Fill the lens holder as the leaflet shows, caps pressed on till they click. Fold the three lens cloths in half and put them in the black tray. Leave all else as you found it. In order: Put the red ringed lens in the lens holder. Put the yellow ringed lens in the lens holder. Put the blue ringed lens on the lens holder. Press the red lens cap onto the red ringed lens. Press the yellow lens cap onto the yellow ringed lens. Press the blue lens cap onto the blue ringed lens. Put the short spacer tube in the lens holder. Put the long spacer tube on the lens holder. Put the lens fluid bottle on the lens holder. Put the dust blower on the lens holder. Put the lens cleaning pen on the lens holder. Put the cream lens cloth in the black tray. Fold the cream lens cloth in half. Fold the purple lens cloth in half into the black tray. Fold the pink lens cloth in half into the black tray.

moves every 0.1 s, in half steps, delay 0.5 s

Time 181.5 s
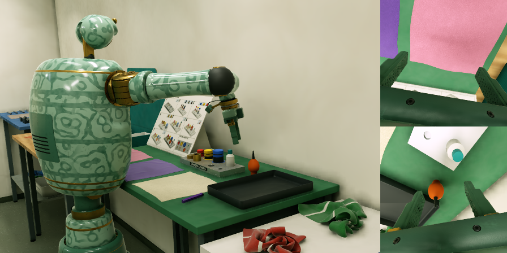C511 R544595657513599497522500597065e521532587 L419589751500600500450500586110e353521780

R515512489
R506506496500500500500
hold
R498498499500500500500
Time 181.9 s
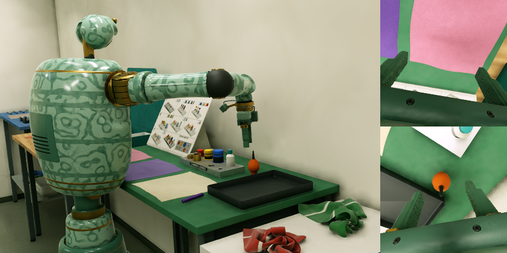C511 R552598650503600499527500596068e521534585 L419589751500600500450500586110e353521780

hold
R500500500
R497506501
R497510501
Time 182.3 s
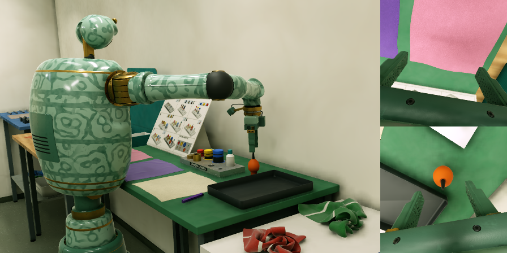C511 R555601648500600500528500596068e521534585 L419589751500600500450500586110e353521780

R498510499
R498510499500500500495
R498510499
R497510501
R499510502
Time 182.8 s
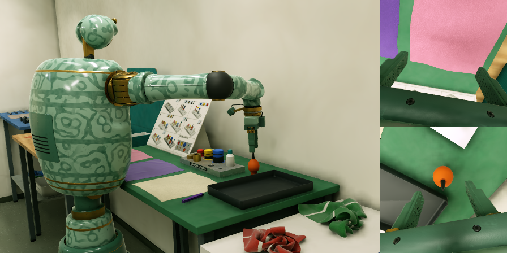C511 R555602648500600500528500596068e521535585 L419589751500600500450500586110e353521780

R500510500
R498510499
R498512499
R498512499
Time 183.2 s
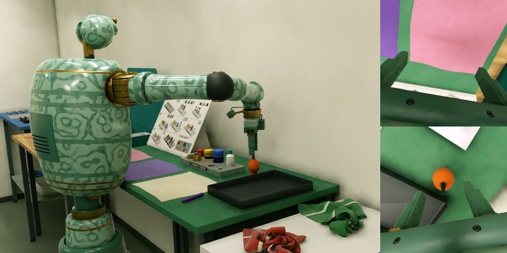C511 R554604648500600500528500596063e521535586 L419589751500600500450500586110e353521780

R498510499
R498508499
R500510500502500501497
R500510500
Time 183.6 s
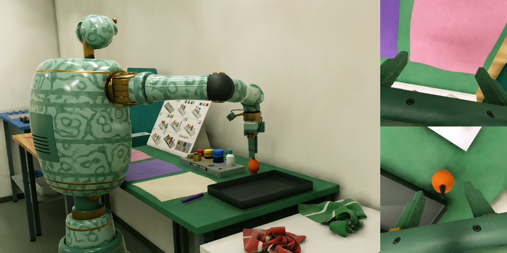C511 R554607649500600500528500596063e521536586 L419589751500600500450500586110e353521780

R500510500500500500500
R498510499
R498510499
R500510500
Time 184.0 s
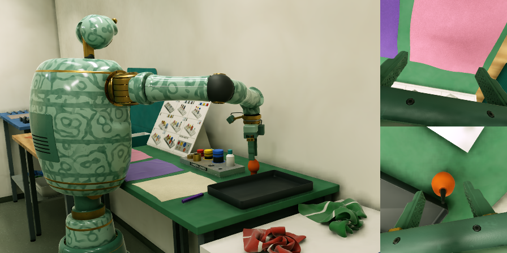C511 R554609649500600500528500596063e521537586 L419589751500600500450500586110e353521780

R501510498
R499510497
R498510499
R500510500
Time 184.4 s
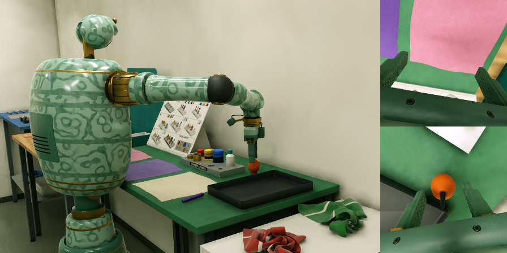C511 R554612649500600500528500596060e521538587 L419589751500600500450500586110e353521780

R500510500500500500497
R500510500
R498512499
R498510499
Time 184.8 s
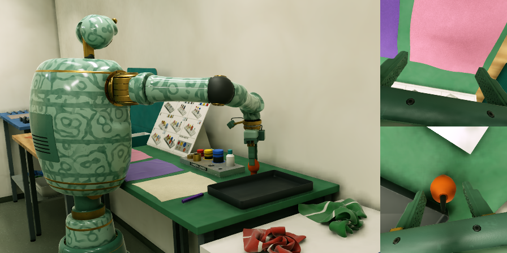C511 R554614649500600500528500596060e521539587 L419589751500600500450500586110e353521780

R500510500
R500508500
hold
hold
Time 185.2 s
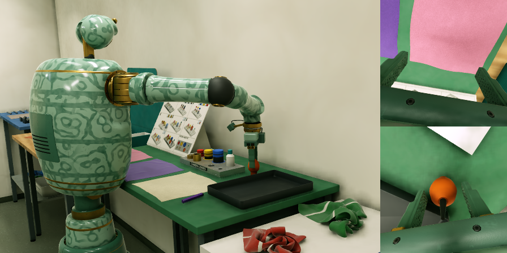C511 R554617649500600500528500596057e522540588 L419589751500600500450500586110e353521780

hold
R498500499500500500495
hold
hold
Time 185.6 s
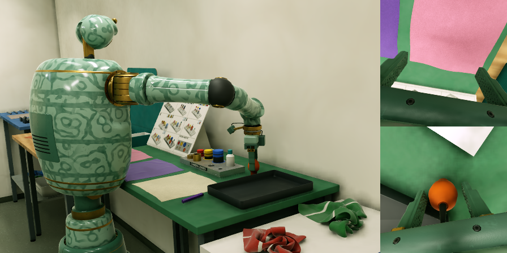C511 R554619649500600500528500596057e522540588 L419589751500600500450500586110e353521780

R500498500
R500498500500500500495
hold
R500500500500500500496
hold
